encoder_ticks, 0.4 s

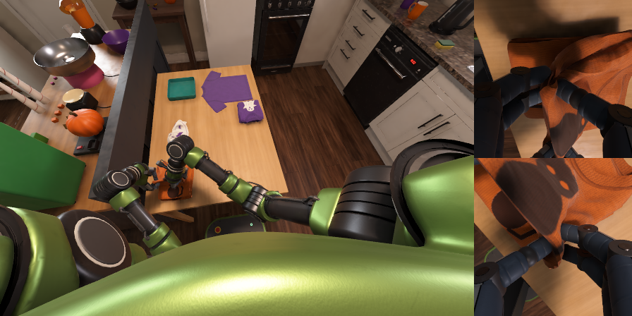R joints -49 18 96 41 -106 89, 365 219 119, 14 17 -98, 87 -49 3, 3, tips 0 -9 142, 12 12 145, -12 12 145. L joints 33 -16 135 29 -86 147, 368 331 119, 3 -7 -100, 99 -14 4, 3, tips 0 9 141, 12 -10 145, -12 -11 145. Torso joints 638. Base. Camera 94 -7 822, 43 -7 -90, -15 -99 0
1487,2257,3135,2520,845,3059,3,0,-9,142,12,12,145,-12,12,145,2422,1861,3583,2375,1068,3722,3,0,9,141,12,-10,145,-12,-11,145,638,0,0,2048

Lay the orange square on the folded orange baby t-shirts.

1457,2234,3090,2513,871,3038,0,0,12,130,12,-5,136,-12,-7,136,2454,1798,3550,2378,1125,3661,0,0,-11,130,12,7,136,-12,8,137,638,0,0,2048
